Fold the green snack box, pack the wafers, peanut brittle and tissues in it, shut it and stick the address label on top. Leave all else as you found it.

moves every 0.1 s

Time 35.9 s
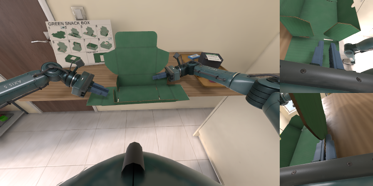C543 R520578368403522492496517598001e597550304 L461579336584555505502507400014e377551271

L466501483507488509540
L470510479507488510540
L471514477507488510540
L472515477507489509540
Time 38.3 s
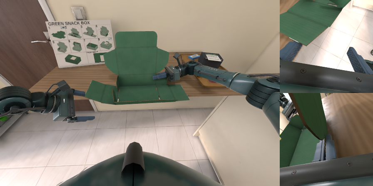C543 R520578368403522492496517598001e597550304 L447584323551571549534536413102e366543241

L520468503500500505500
R500506500502501497500 L524472503500500508500e506496537
R500506500503501498500 L526477503501499510500e513495546
R500506500503501498500 L527484504503498511500
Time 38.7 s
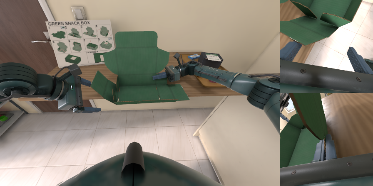C543 R520578368403522493496514599001e598550303 L457572324540576552531542415103e369542257

R500506500503501498500 L530492505504498510500
R500506500503501498500 L533499505504498508500
R500506500504501498500 L531501505504498507500
R500506500504501498500 L521502506503499504500
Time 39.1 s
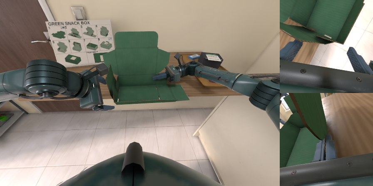C543 R520578367403522494496509600001e599550302 L471571325529576558528551418102e380541278

R500506500503501498500 L511502510501500502500
R500506500503501498500 L503501518
R500506500504501498500 L500500524
R500506500504501498500 L499500526499501500500e503498504
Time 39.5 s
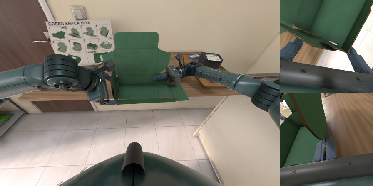C543 R520578367403522496496503600001e600551301 L472571334528577558528551419103e384542283

R500506500503501498500 L499500525e505496505
L500501516
L500501506500500499500
hold
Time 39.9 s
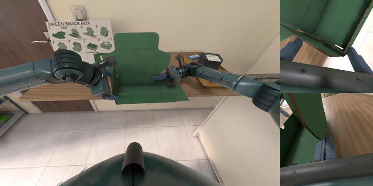C543 R520578366402522496497501600001e601551301 L472572339529577557527550418103e385542285

L500500501500500500500
L501501501499500501500
L505502502497502507500
L509503503495503513500
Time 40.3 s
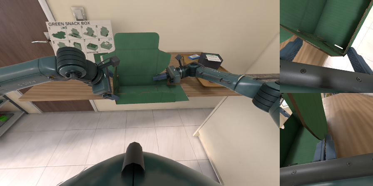C543 R520578366402522496497501600001e601551301 L473572339524581554522549416103e387541287

L511504503494502516500
L512506503493502516500
L513508503491502514500
L513510503489501513500
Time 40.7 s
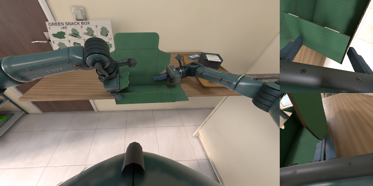C543 R520578366402522497497501600001e601551301 L478574340506590543509542410102e401536298

L514512504486501510500
L513514504485501506500
L509514503486501502500
L504515502488500500500
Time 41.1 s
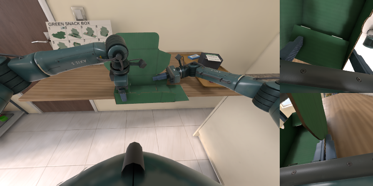C543 R520578366402522497497501600001e601551301 L483580341499597523505523403103e412535304

L497514502492500499500
L491514500494501500508
L488509496497507501500
L488503492500514502495
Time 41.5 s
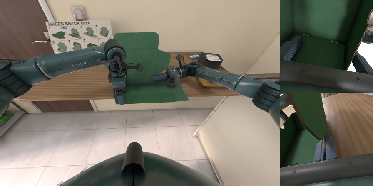C543 R520578366403522496497501600001e601551301 L479584340499599516497516401110e411538303

L489500491501516503500
L490500494501516503500
L491500498501516503500
L491500500500517503500
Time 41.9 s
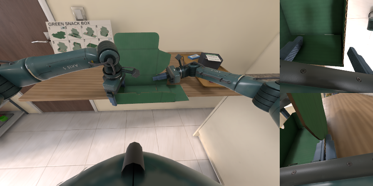C543 R520578366403522496497501600001e601551301 L475583338499598518472517406104e406538301

L491500501500518503500
L492500501500517503482
L493500502501516504500
L493500503502516504500
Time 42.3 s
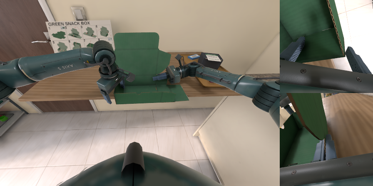C543 R520578366403522496497501600001e601551301 L472583338499598520447516417090e403537299

L494500505502516504500
L495500507502517504500
L496500508503517504500
L496500508504517504478
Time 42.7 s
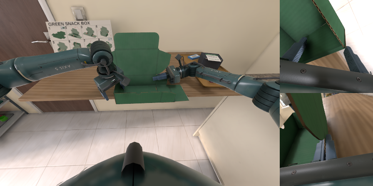C543 R520578366402522497497501600001e601551301 L470583341499597524426515435086e402537298

L497499508504516504500
L498499509504515505500
L499499510504516506500
L500499511505516506480
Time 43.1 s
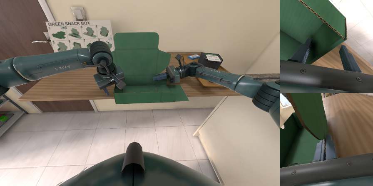C543 R520578366402522497497501600001e601551301 L470582345498595531411512456060e401536298

L500499510505516505500
L500499509505516506500
L500499509505515507500
L502499509505515507471
